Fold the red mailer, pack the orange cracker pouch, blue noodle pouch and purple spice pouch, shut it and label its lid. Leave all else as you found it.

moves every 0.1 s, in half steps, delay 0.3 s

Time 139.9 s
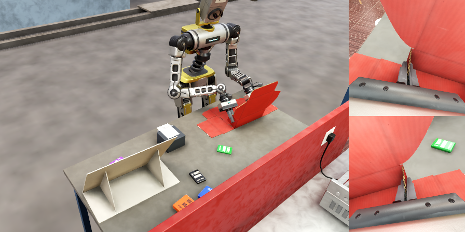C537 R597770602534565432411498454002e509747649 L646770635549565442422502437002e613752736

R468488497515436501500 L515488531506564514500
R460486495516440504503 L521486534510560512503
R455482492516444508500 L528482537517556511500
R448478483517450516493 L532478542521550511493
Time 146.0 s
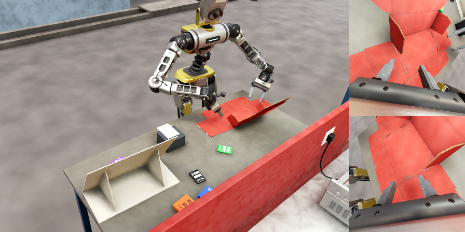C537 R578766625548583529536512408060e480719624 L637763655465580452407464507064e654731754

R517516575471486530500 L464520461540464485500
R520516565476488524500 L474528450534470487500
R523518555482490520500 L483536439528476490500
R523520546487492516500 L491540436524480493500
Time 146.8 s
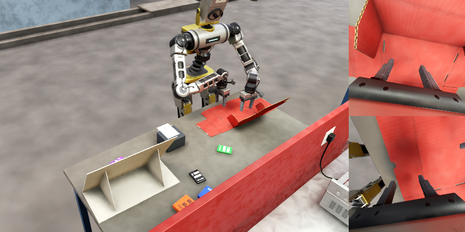C537 R585774656506600497554494416060e517731625 L623773637498600496415496448067e641736710

R500526500 L502534501
R500520500 L502528501
R500510500 L500520500
hold
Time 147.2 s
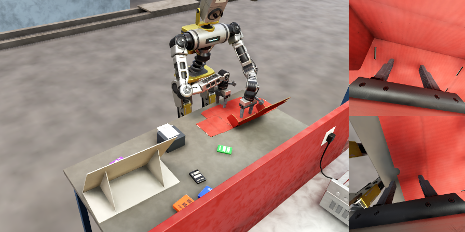C537 R586779659504600494555493417060e522733628 L622780633500600501416500445067e637734703

hold
R505502491 L500520504
R510502485 L499520506
R513502480 L498522508
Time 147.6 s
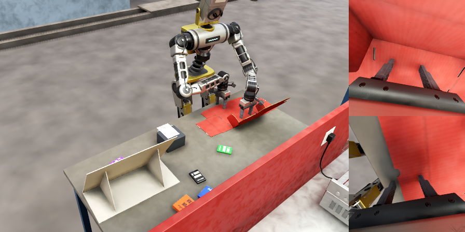C537 R586781660504600494555493417060e521734629 L622781633500600500416500445067e637734703

R513502480 L499522511
hold
R507500488
R508486486
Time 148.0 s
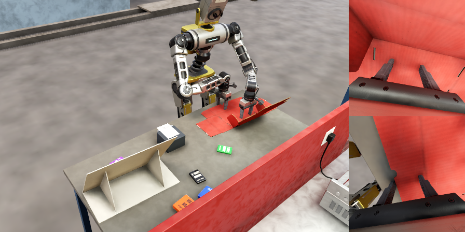C537 R588781658504600495555494417061e522733628 L622781633501600499416500445067e637735703

R508472484
R511460483
R512458482 L497522510
R511470483
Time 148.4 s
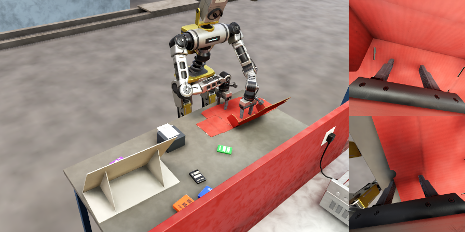C537 R588779657503600496555495417062e522733628 L623781633501600499417500445067e637735704

L497522510504500502500
R507496490
hold
R506498494
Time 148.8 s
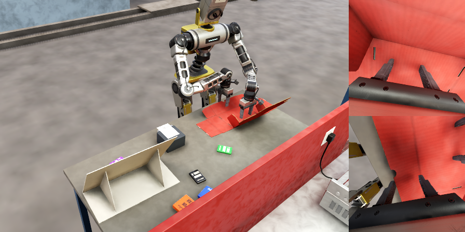C537 R589773656503600495556494417062e524731626 L623781633501600499417500445067e637735704

R495506509
R484518526
R483536527
R492546514
R502532496
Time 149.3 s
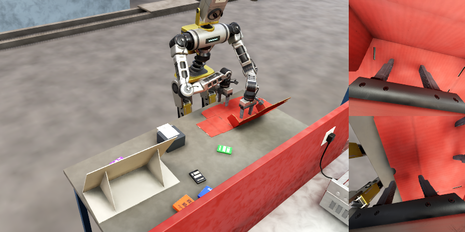C537 R588773657504600494555493417060e523731626 L623781633501600499417500445067e637735704

R508510486
R512500482
R512498482
R509488487
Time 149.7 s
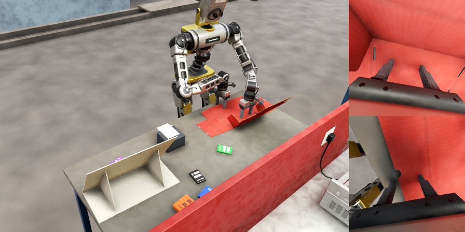C537 R586780659504600494555493417060e521734629 L623781633501600499417500445067e637735704

R508476489
R510466485
R513462480
R516460474
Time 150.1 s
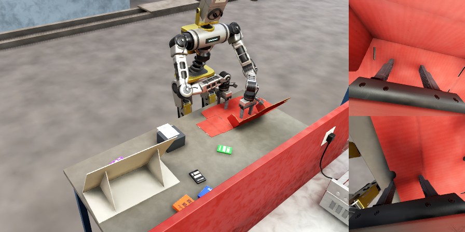C537 R588779657504600495555494417061e522733628 L623781633501600499417500445067e637735704

R520462470
R523466465e518472478
R525470461e516462470
R524478454498502495500e503468472
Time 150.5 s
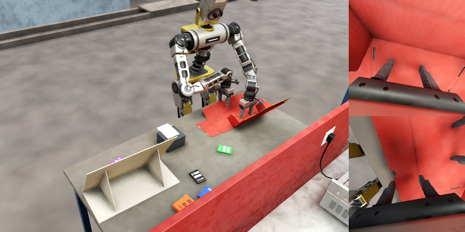C537 R590771655503600496556494417062e524731626 L623781633501600499417500445067e637735704

R519486451503500490500
R513494450508500484500
R507500445511500479500
R504506446512498477500
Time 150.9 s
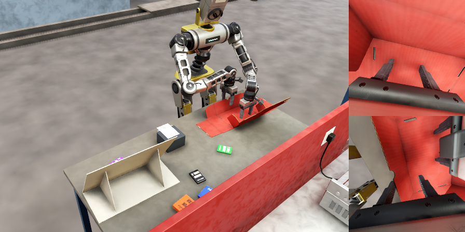C537 R594765648505600496555494417061e527724621 L623781633501600499417500445067e637735704

R502508445512498477500e437504498
R504516446511498479500e445508505
R506522446510498481500
R507528452508500486500
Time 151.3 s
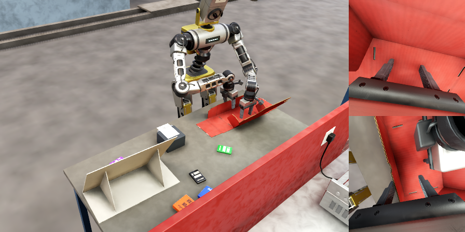C537 R595765638520598506555494417061e517723618 L623781633501600499417500445067e637735704

R509534457503500490500
R511538467501500494500
R510540473
R508536477
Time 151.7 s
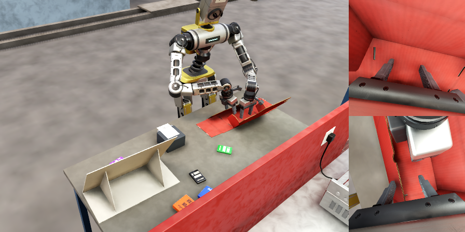C537 R597769628532594514555494417061e508724618 L623781633501600499417500445067e637735704

hold
hold
R502526483
hold
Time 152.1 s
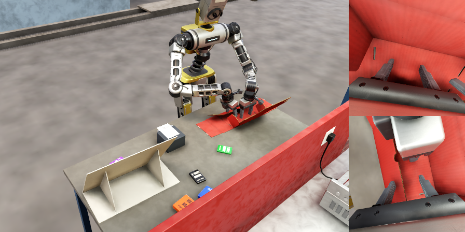C537 R598772626533593517556496417062e508725619 L623781633501600498417500445067e637735704

hold
hold
R499518488491504500500
R486496497490516506500 L499522506
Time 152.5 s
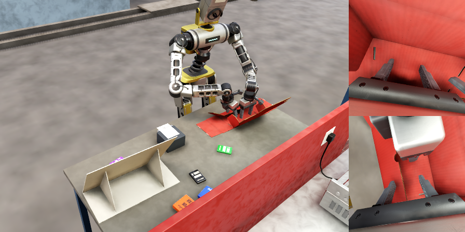C537 R598772625533593517555496417062e509725619 L623781633501600498417500445067e637735704

R471474512486532513500 L499520502
R457462525486546522500
R450464535487554529500 L500518500
R447472540490560531500 L500510500
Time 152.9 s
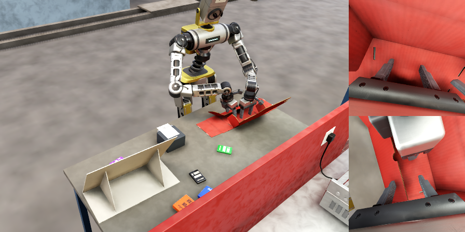C537 R597771626531594512549495413060e508725619 L623781633501600499417500445067e637735703

R444480541496564529500e522506505 L499496502
R447478531499562522500e514484487 L500464509500498500500
R454470519499560515500e506462472 L500428516498494499500
R461464509500558509500e500452466 L503408524496488498500e528484503
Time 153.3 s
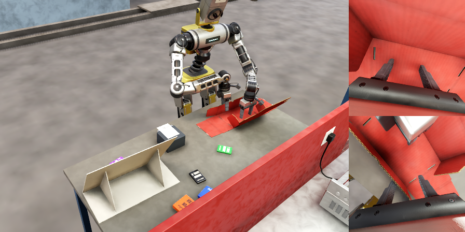C537 R586764634512599495511494401060e510726620 L622781633500600500417500445067e637735703

R469464504500560504500e495448468 L505408532496482498500e545472506
R473474499499572497500e487446468 L511428547496468495500e552474521
R476486498496584491500e480450474 L515450562494454494500e550484538
R474494498493590487500e477464483 L514464571492446494500e549486549
